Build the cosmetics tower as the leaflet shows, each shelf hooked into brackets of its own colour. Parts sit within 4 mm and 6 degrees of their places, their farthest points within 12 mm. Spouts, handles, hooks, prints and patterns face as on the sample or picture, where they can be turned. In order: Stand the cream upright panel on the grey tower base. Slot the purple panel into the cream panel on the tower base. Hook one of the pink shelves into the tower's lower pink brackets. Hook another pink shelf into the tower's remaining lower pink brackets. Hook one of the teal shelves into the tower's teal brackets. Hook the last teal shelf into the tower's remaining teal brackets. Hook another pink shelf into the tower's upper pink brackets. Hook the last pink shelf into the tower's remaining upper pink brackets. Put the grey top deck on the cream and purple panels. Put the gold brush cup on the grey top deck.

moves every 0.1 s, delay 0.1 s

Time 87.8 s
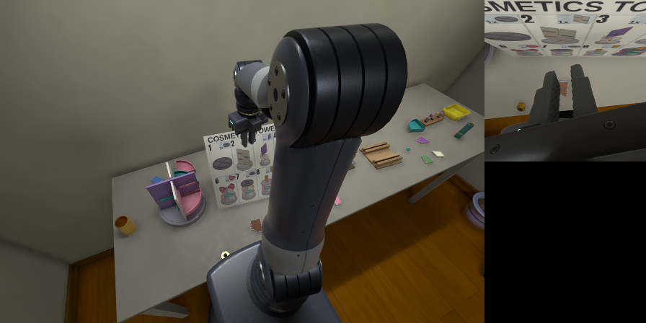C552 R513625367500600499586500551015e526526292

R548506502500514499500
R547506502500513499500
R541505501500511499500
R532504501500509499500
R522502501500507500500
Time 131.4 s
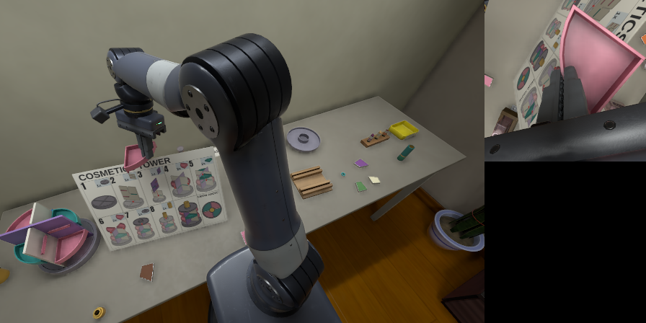C552 R438611339490596474408501539002e504532298

R457508467500497501500
R457510467500497501500
R458511468500498501500
R458512468500498501500
R458512468500497500500
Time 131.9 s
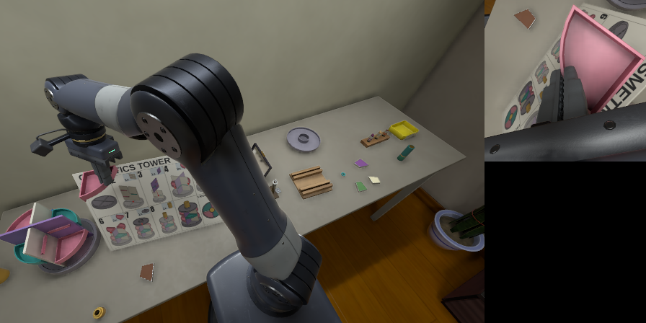C552 R412618319491596473406501535002e488538296

R457514468499497500500
R458518469499498501500
R461522471500498501500
R463527473500498501500
R465533476
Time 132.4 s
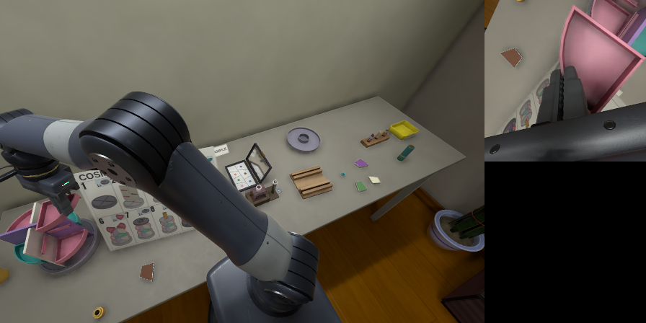C552 R391627304492596472405501530002e474547293

R475535485
R484533492
R492524497
R497517500
R500508501
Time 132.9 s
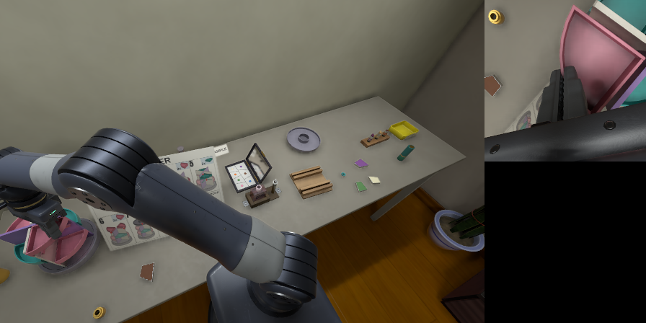C552 R379644296492596472404501529002e461559292

R501503500500499500500
R501499500
hold
R501499500
R498502501
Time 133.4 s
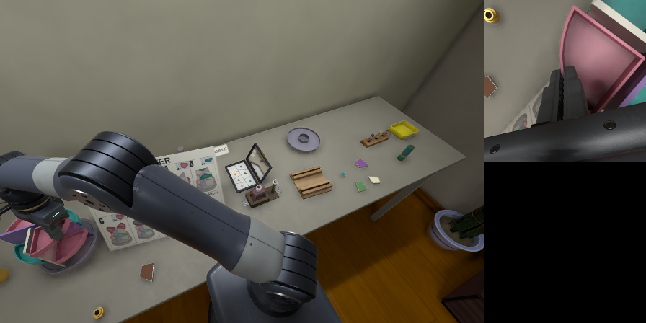C552 R378647297493596472404501529002e460560292

R494506503
R494509503500500499500
R497510502
R499508500
R501506500
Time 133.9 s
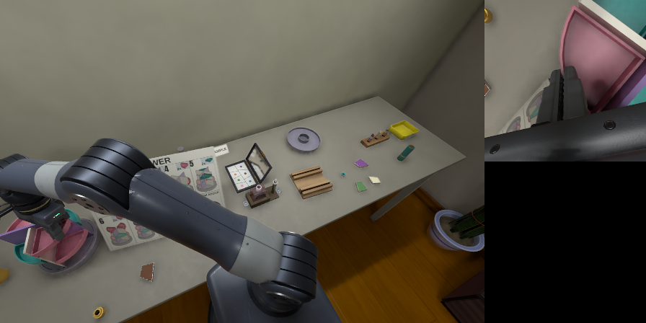C552 R376651298494596472404502529002e457565293

R501503500
hold
hold
R501500500500500500510
hold
hold
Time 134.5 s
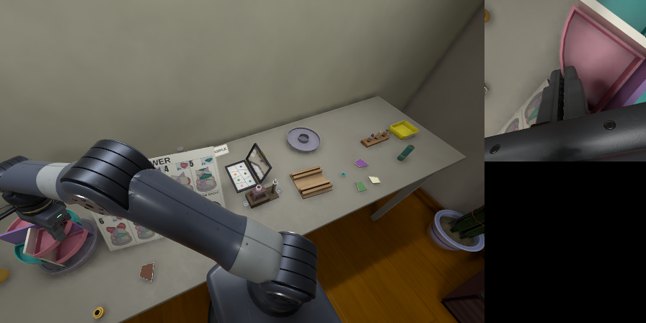C552 R376652298493596472404502528007e457565294

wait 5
R502499500
hold
hold
hold
R502492500
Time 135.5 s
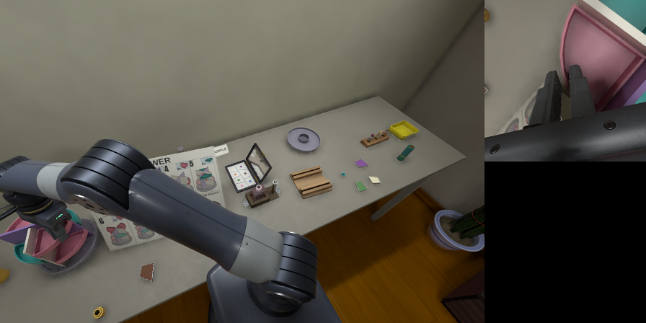C552 R376652298494596472404502528012e457565294

R502484500
R506477502501503499500
R512474506502506498500
R524469513502507497500
R535467520502507497540
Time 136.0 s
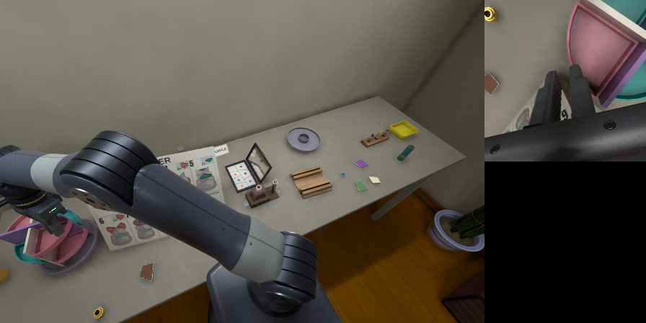C552 R381640301494596474406504535012e463557293

R543470524501505498540
R547473526501504499540
R548476527501502499540
R547478526500500499537
R549480528500500499500
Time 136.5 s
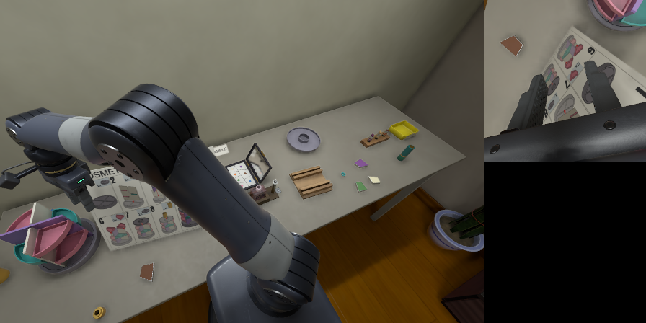C552 R405626315494597476409505541051e482541296

R549482529
R550484529501501500500
R550486529501502499500
R550488530501503499500
R550490531501503498500
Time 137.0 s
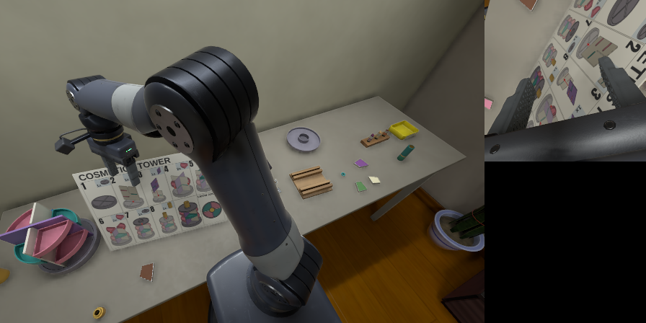C552 R431618331494597477410505544070e499533296

R551492532501503498500
R551494532501504498500
R550496532502504498500
R549498532502505498500
R549501532502505498500
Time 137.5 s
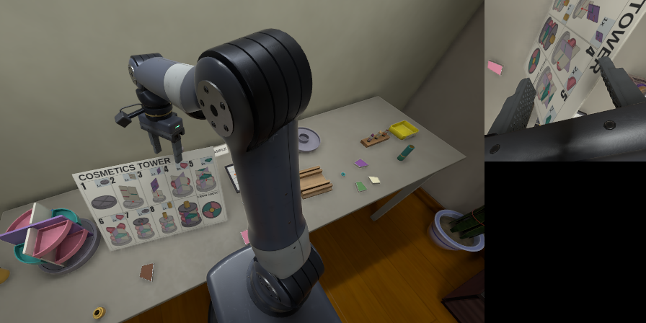C552 R458615348495598479414506551070e511530297

R549503533502506498500
R549505534502507498500
R549507534503507498500
R548508533503507497500
R548510533502507497500
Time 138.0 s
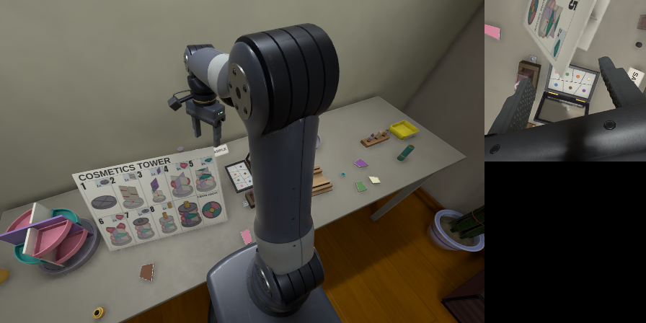C552 R481618365496598483420507560070e517530301

R547512533502506498500
R548513534503507498500
R548514534503507498500
R548516532502506498500
R546517531502505499500
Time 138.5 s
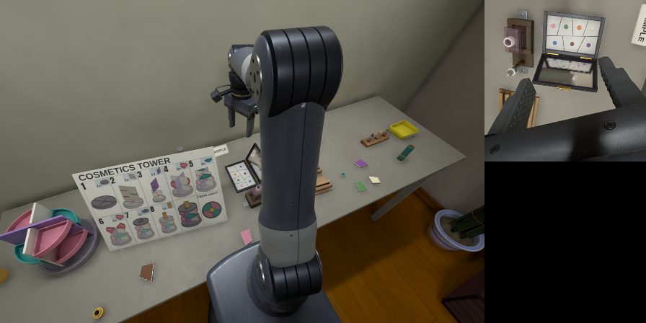C552 R507625383497599487429507570070e522533311

R546518531502505499500
R547520531502505498500
R545521530502504498500
R544523530502504499500
R544524529502504499500
